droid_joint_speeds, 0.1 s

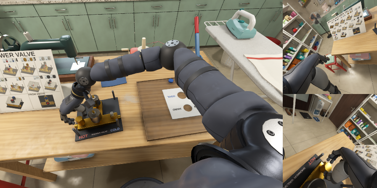R joints 83 19 -101 86 101 -43 -27, 508 60 80, 0 -1 -100, 6 100 -1, 33, tips 15 23 124, 24 71 126, 6 71 126, -10 40 66, -21 40 59. L joints -38 62 86 134 85 -104 23, 291 466 314, 0 0 -100, -98 -18 0, 96, tips 15 12 123, 21 -106 124, 4 -106 125, -13 -107 122, -28 -104 102. Torso joints 649. Base. Head -30 50. Camera 116 -39 596, 56 -32 -77, -50 -87 0

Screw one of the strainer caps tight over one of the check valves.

[-0.42, -0.41, 0.70, -0.87, 0.41, -1.32, -2.02, 0.66, 0.000, 0.000, 0.000, 0.000, 0.000, 0.000, 0.000, 0.000, 0.000, 0.000, 0.000, 0.000, 0.000, 0.000, 0.000, 0.00, -0.05, -0.01, 0.02, -0.02, 0.02, -0.03, 0.00, 0.000, 0.000, 0.000, 0.000, 0.000, 0.000, 0.000, 0.000, 0.000, 0.000, 0.000, 0.000, 0.000, 0.000, 0.000, 0.013, 0.000, 0.000, 0.00, 0.00, 0.00]
